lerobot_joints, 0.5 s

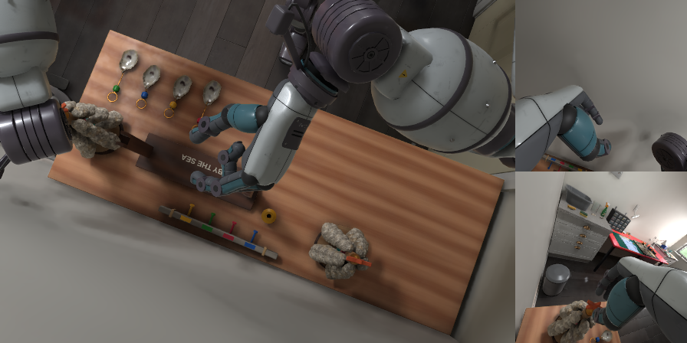R joints 122 48 -118 87 88 -109 157, 701 -438 301, 0 0 -100, -53 -85 0, 28, tips 21 35 153, 33 82 154, 9 83 154. L joints 85 28 -51 121 35 -86 114, 695 -87 551, 33 -74 -59, -92 -40 -1, 20, tips 22 -30 154, 23 -87 155, 9 -54 93. Torso joints 524. Base. Camera 730 10 1166, -7 -3 -100, -36 93 0
{"right_j1.pos": 122.3, "right_j2.pos": 47.8, "right_j3.pos": -118.3, "right_j4.pos": 87.0, "right_j5.pos": 87.6, "right_j6.pos": -109.0, "right_j7.pos": 156.8, "right_grip.pos": 23, "right_thumb_x.pos": 20.8, "right_thumb_y.pos": 34.7, "right_thumb_z.pos": 153.2, "right_index_x.pos": 33.1, "right_index_y.pos": 82.2, "right_index_z.pos": 154.4, "right_middle_x.pos": 8.7, "right_middle_y.pos": 83.2, "right_middle_z.pos": 154.0, "left_j1.pos": 85.5, "left_j2.pos": 27.5, "left_j3.pos": -51.4, "left_j4.pos": 121.4, "left_j5.pos": 34.9, "left_j6.pos": -85.8, "left_j7.pos": 114.1, "left_grip.pos": 17, "left_thumb_x.pos": 21.7, "left_thumb_y.pos": -29.7, "left_thumb_z.pos": 153.5, "left_index_x.pos": 22.7, "left_index_y.pos": -86.8, "left_index_z.pos": 154.7, "left_middle_x.pos": 8.6, "left_middle_y.pos": -54.2, "left_middle_z.pos": 92.9, "t1.pos": 523.9, "forward.pos": 0.0, "left.pos": 0.0, "turn_left.pos": 0.0}

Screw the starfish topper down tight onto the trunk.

{"right_j1.pos": 126.3, "right_j2.pos": 53.5, "right_j3.pos": -120.6, "right_j4.pos": 99.5, "right_j5.pos": 71.5, "right_j6.pos": -99.4, "right_j7.pos": 131.1, "right_grip.pos": 20, "right_thumb_x.pos": 21.6, "right_thumb_y.pos": 35.7, "right_thumb_z.pos": 153.0, "right_index_x.pos": 34.1, "right_index_y.pos": 80.0, "right_index_z.pos": 154.4, "right_middle_x.pos": 8.5, "right_middle_y.pos": 80.2, "right_middle_z.pos": 153.8, "left_j1.pos": 85.2, "left_j2.pos": 27.6, "left_j3.pos": -51.5, "left_j4.pos": 121.4, "left_j5.pos": 34.8, "left_j6.pos": -85.6, "left_j7.pos": 114.1, "left_grip.pos": 17, "left_thumb_x.pos": 21.8, "left_thumb_y.pos": -29.8, "left_thumb_z.pos": 153.5, "left_index_x.pos": 22.6, "left_index_y.pos": -86.0, "left_index_z.pos": 154.6, "left_middle_x.pos": 8.6, "left_middle_y.pos": -54.3, "left_middle_z.pos": 93.1, "t1.pos": 524.7, "forward.pos": 0.1, "left.pos": 0.0, "turn_left.pos": 0.0}
